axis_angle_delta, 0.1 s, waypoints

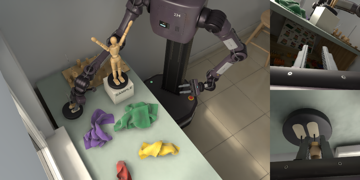R 677 -357 801, 34 -22 -91, 54 84 0, 21. L 194 149 703, 64 -76 12, -72 -54 43, 30. Base. Camera 1274 391 2207, -51 -28 -82, -46 89 -2

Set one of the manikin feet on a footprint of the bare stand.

right position: -0.3 0.1 -1.8; rotation: 0.06 0.88 0.47 0.5; gripper: 1.3
left position: -0.2 0.0 0.0; rotation: 0.90 -0.34 -0.28 0.1
base: 0.0 0.0 0.0
